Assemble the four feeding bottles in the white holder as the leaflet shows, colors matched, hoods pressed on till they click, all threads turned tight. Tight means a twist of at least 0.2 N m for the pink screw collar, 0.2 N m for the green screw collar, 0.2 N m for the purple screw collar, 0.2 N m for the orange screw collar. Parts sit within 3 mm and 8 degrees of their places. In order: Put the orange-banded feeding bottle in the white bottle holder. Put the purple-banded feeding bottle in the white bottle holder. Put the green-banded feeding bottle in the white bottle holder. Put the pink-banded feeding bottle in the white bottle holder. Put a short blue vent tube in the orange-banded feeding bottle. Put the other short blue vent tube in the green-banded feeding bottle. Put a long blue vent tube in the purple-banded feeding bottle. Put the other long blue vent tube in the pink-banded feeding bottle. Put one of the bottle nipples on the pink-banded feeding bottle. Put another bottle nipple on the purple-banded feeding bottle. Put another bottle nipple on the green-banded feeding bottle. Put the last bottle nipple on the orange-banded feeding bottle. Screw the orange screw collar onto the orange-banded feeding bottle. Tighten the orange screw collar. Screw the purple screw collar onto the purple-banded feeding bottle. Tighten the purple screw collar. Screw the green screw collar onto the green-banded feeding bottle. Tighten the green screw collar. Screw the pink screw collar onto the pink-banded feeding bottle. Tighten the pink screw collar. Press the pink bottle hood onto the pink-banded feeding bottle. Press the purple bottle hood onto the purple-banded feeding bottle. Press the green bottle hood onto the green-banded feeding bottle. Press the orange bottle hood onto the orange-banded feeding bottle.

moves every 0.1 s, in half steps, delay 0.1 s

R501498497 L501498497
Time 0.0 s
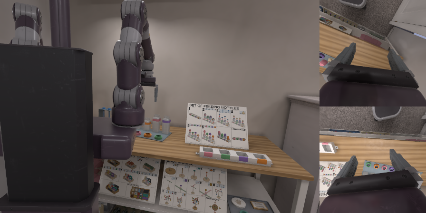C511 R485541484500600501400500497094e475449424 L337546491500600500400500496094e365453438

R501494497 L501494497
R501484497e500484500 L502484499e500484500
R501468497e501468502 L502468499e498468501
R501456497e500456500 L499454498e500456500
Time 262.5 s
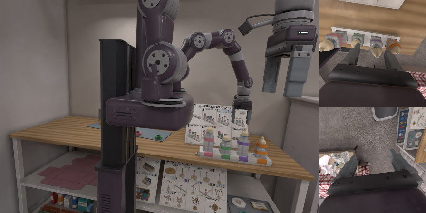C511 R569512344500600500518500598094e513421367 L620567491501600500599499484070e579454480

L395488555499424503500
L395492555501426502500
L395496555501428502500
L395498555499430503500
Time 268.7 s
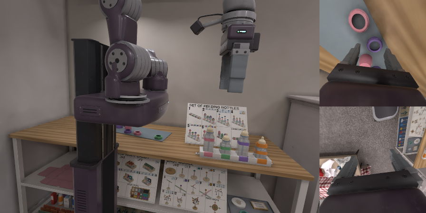C511 R543512349501600500519500598094e488421372 L449604574500600500409500458070e466490536

L496514500
L489532502
L489540502500498500500
L493538500
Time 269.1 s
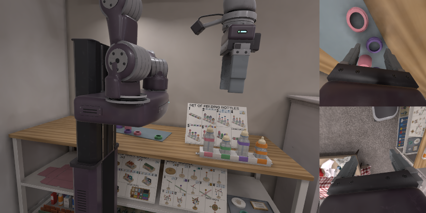C511 R543512348501600500519500598094e488421372 L448607574500600500409500459070e465494537

L497534499
L499530498
L501522497
L502514496
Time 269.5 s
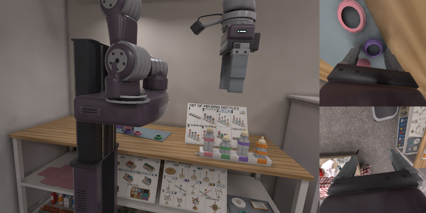C511 R543512349501600500519500598094e488421372 L447615575500600499409500458070e464502537

L502504499
hold
hold
L501498497500500500460
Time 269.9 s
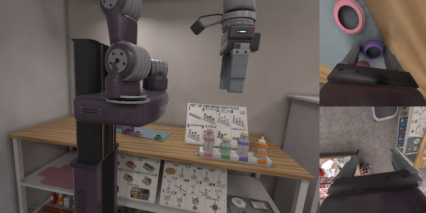C511 R543512349501600500519500598094e488421372 L447617575500600500409500458070e464504537

L501498497500500500460
L502498499501500502460
L502498499501500502490
L503492498500500500490
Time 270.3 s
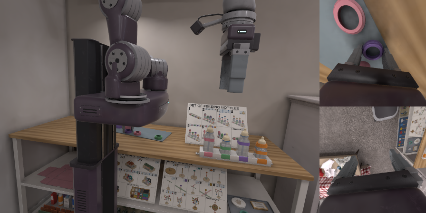C511 R543512349501600500519500598094e488421372 L447617575500600500409500458057e464504537

L507466493500500500490
L517438489502498499500
L538420478500496500500
L561418466499494498500
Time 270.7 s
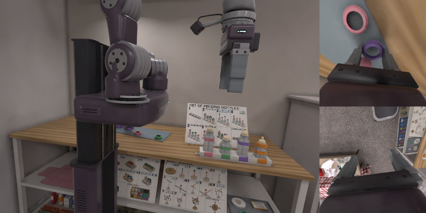C511 R543512349501600500519500598094e488421372 L448611574500600501410500457057e465497537

L578424455499492498500
L587432451497490499500
L591440449497490499500
L592446448499490498500
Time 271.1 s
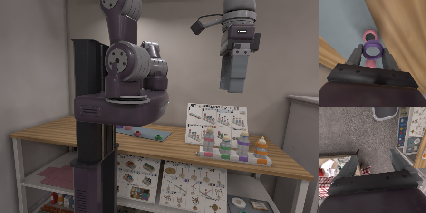C511 R543512348501600500519500598094e488421372 L465594565499600501413500451057e474477534

L594450447499490498500
L596454446499492498500
L598456445498492497500
L599458444498492497500
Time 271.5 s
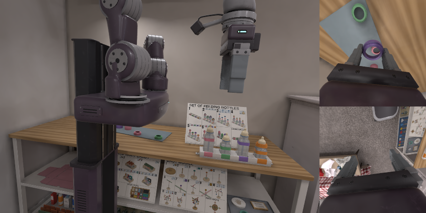C511 R543512348501600500519500598094e487421372 L485584555499600501416500446057e487463530

L599462444499492498500
L598464445499492498500
L598466445499492498500
L599466444499494498500
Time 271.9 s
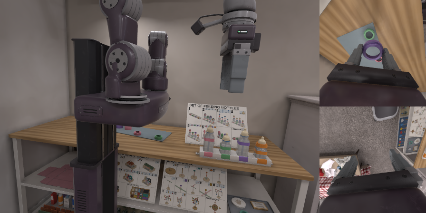C511 R543512348501600500519500598094e487421372 L503577545499600501419500441057e501454523

L599468444498494497500
L599470444498492497500
L601472442499492498500
L601472442499494498500
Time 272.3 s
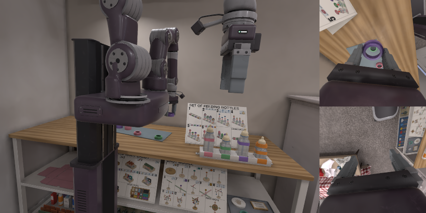C511 R543512348501600500519500598094e487421372 L526570533499600501423500437057e516447514

L601474442498494497500
L602476444498494497500
L602478444496492498500
L601478442497492499500
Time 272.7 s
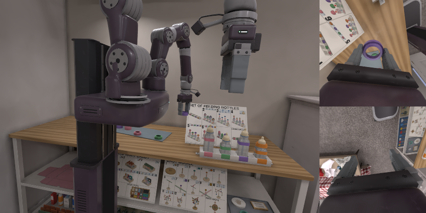C511 R543512348501600500519500598094e487421372 L548565522499600501426500433057e528444503

L601480442499492498500
L602482444498494497500
L602484444498494497500
L604486443499492498500
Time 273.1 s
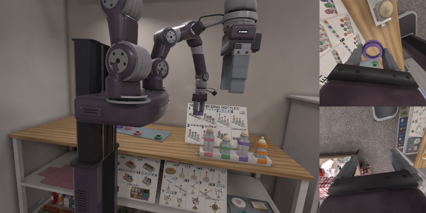C511 R543512348501600500519500598094e487421372 L569561511500600501429500429057e538443494

L603488441499492498500
L603492441498492497500
L602494444498490497500
L602498444499490498500
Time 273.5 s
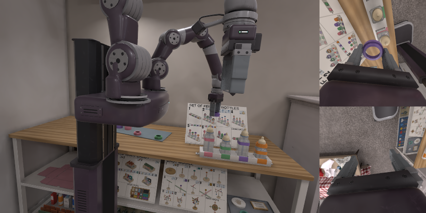C511 R543512348501600500519500598094e487421372 L591560499500600500434500425057e548447486

L601502442499490498500
L601508442499490498500
L599520444499490498500
L592532448501490497500
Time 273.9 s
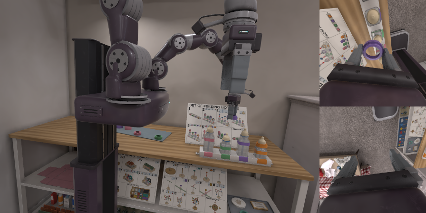C511 R543512348501600500519500598094e487421372 L612561488499600500439499420057e560456480

L574546460500492496500
L553556471
L528556484
L507548493
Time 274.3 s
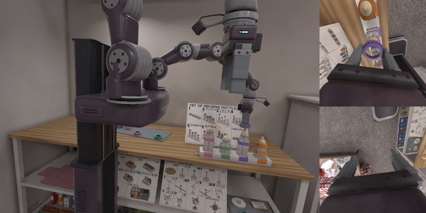C511 R543512348501600500519500598094e487421372 L627571481499600500443500418057e570472476

L499526498
L497508499
L499498498500498500500
hold
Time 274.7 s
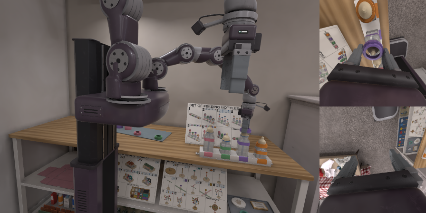C511 R543512348501600500519500598094e487421372 L627576480500600500443500418057e571477475

hold
L498498501
hold
hold
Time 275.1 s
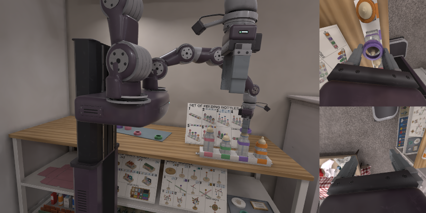C511 R543512348501600500519500598094e487421372 L627576480500600500444500417057e571478475

hold
hold
L496498500
L493498500
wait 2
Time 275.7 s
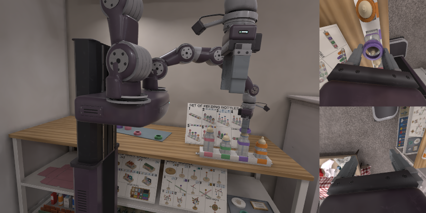C511 R543512348501600500519500598094e487421372 L627576481500600500444500417057e571477476

hold
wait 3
L497506499
L496516500
L497520502
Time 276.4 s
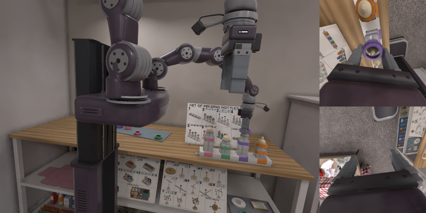C511 R543512348501600500519500598094e487421372 L626577480500600500444500417057e571477476

L498520501
L497518499
L497514499
hold
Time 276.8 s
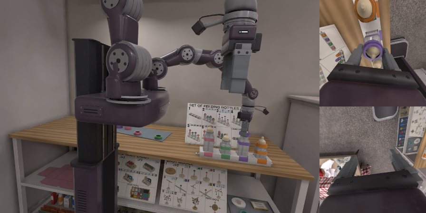C511 R543512348501600500519500598094e487421372 L627581481500600500444500417057e572481476

hold
hold
L499498498
hold
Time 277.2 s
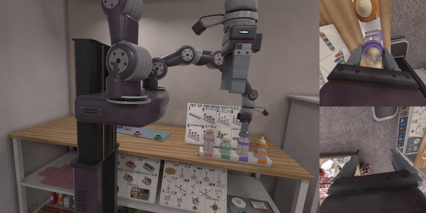C511 R543512348500600500519500598094e487421372 L626583481500600500444500417057e572482476

L497500499
L497502499
L498504501
L498504501
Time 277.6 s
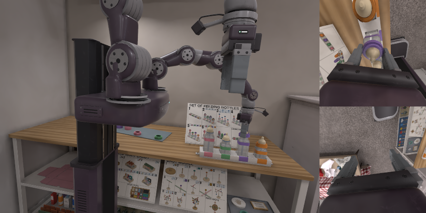C511 R543512348501600500519500598094e487421372 L626583481500600500444500417057e572482476

L497504499
hold
hold
hold
L497504499500500500513
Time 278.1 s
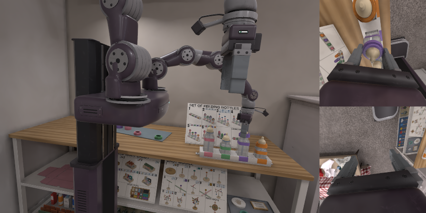C511 R543512348501600500519500598094e487421372 L626583481500600500444500417057e572482476

hold
L498502501
hold
L497496499
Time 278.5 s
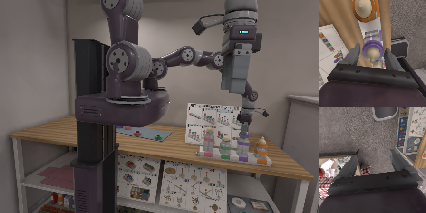C511 R543512348500600500519500598094e487421372 L626584481500600500444500417070e572483476

L499494498
hold
L501494497
hold
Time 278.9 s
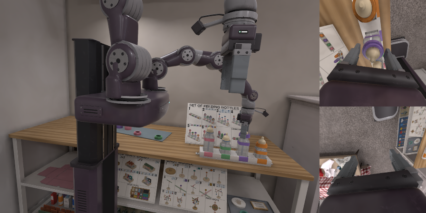C511 R543512348501600500519500598094e487421372 L626584481500600500444500417070e572483476

hold
hold
hold
L498498501500500500460
L498498501500500500460
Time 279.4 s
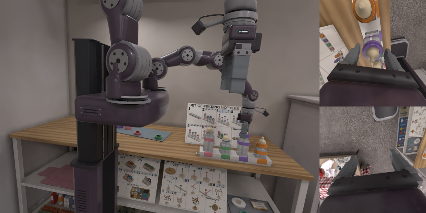C511 R543512348501600500519500598094e487421372 L627583480500600500444500417070e572483475

L497498499500500500460
L497498499500500500490
L497498499500522500490
L497500499500562500490
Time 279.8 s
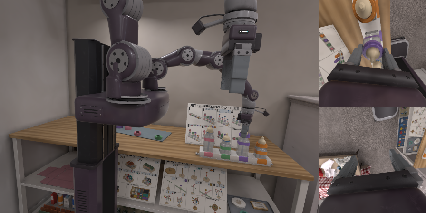C511 R543512348501600500519500598094e487421372 L627583480500600500442500418057e572483475

L497500499500594500500
L497500499500604500500
L497502499500604500500
L497502499501604502500
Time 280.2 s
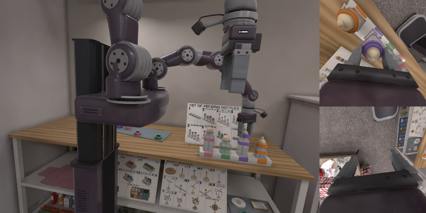C511 R543512348501600500519500598094e487421372 L627583480501600500404501471057e572483475

L497502499501606502500
L497502499501606502500
L496502500498604501500
L496502500498604501500
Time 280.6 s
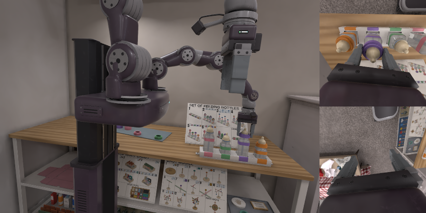C511 R543512348501600500519500598094e487421372 L627584480501600500411500546057e573483475

L496502500501604502500
L496502498501604502500
L496502498501604502500
L496502500501606502500
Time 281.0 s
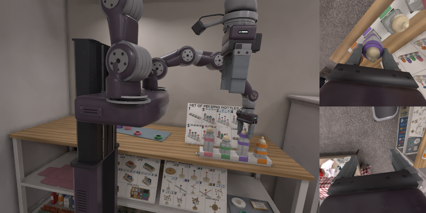C511 R543512348501600500519500598094e487421372 L627584480500600500458500591057e573483476

L496502500500606500500
L496502500500604500500
L496502500501604502500
L496502500501604502500
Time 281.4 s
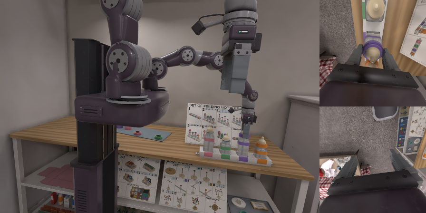C511 R543512348501600500519500598094e487421372 L627584480500600500542500591057e573483476

L496502500500604500500
L496502500502604499500
L496502500502606499500
L497502499501606502500
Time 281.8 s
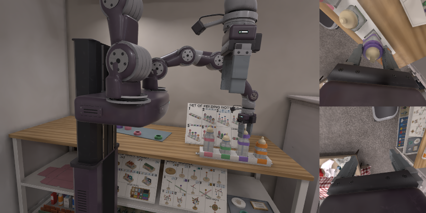C511 R543512348501600500519500598094e487421372 L627584480500600500593500536057e573483476

L497502499501604502500
L497502499500604500500
L496502500500600500500
L496500500500592500500
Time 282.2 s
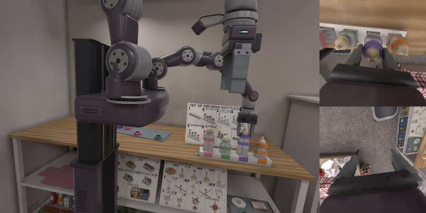C511 R543512348501600500519500598094e487421372 L627584480500600500592500461057e573483475

L497500499500566500500
L497500499500532500500
hold
hold
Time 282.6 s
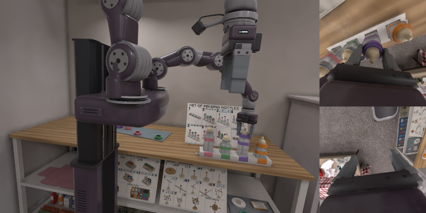C511 R543512348501600500519500598094e487421372 L627584480500600500570500429057e573483475

L497500499500500500511
hold
hold
L498498501
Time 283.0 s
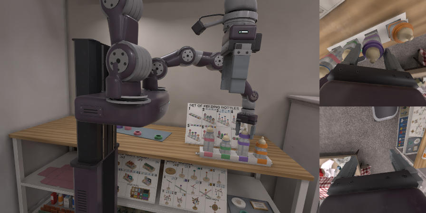C511 R543512348501600500519500598094e487421372 L627584480500600500570500429068e573484475

L498498501500492500500
L497498499500456500500
L497498499500418500500
L497498499500398500500
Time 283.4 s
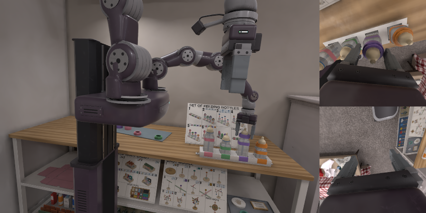C511 R543512348501600500519500598094e487421372 L627585480500600500584500445068e573484475

L498498501500394500500
L500496500500394500500
L499496498500396500500
L497498499502396499500
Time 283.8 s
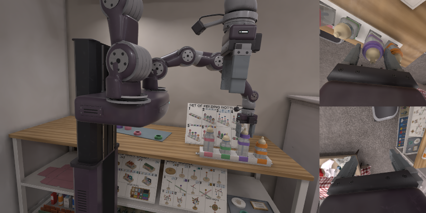C511 R543512348501600500519500598094e487421372 L627584480500600500600500510068e573484476

L497498499502394499500
L497498499499394498500
L497498499499394498500
L497498499500394500500
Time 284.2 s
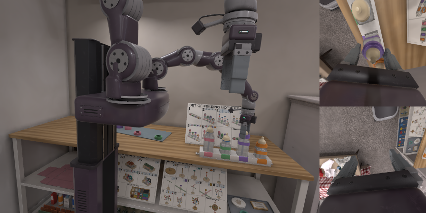C511 R543512348501600500519500598094e487421372 L627584480500600500557500582068e573483475

L497498499500396500500
L497498499500396500500
L498498501500394500500
L498498501499394498500
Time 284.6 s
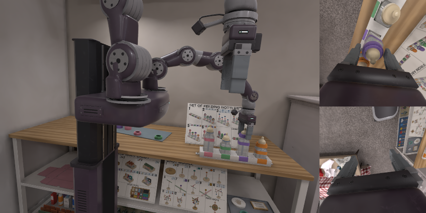C511 R543512348501600500519500598094e487421372 L627584480500600500483500599068e573483475

L497498499499394498500
L497498499500396500500
L497498499500396500500
L497498499500394500500
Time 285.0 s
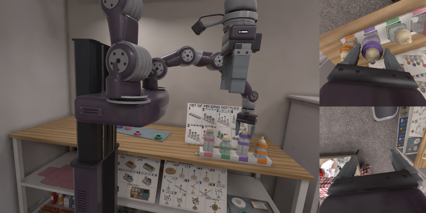C511 R543512348501600500519500598094e487421372 L627584480500600500419500559068e573484475

L499498498499394498500
L499498498499394498500
L497498499500396500500
L497498499500396500500
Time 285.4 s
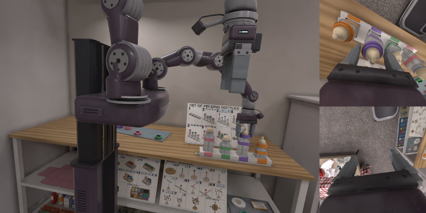C511 R543512348501600500519500598094e487421372 L627584480500600500401500485068e573484475

L498498501500396500500
L498498501500404500500
L497498499502418499500
L499496498502450499500
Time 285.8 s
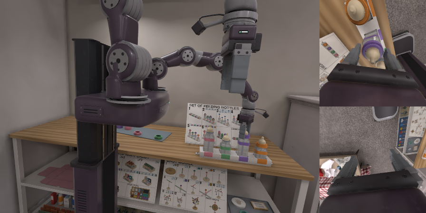C511 R543512348501600500519500598094e487421372 L627585480500600500435500424068e573484476

hold
L497498499
hold
L498498501499500498460
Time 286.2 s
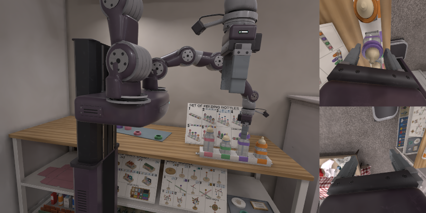C511 R543512348501600500519500598094e487421372 L627584480500600500447500415068e573484475

L498498501499500498460
L497498499500500500460
L497498499500500500490
L497498499500508500490
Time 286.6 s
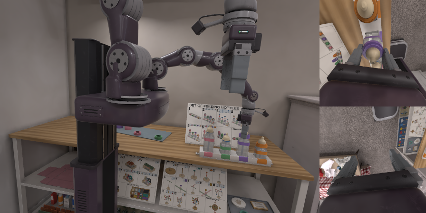C511 R543512348501600500519500598094e487421372 L627584480500600500447500415056e573484476

L497498499500546500490
L497498499500586500500
L497498499500608500500
L497498499500612500500
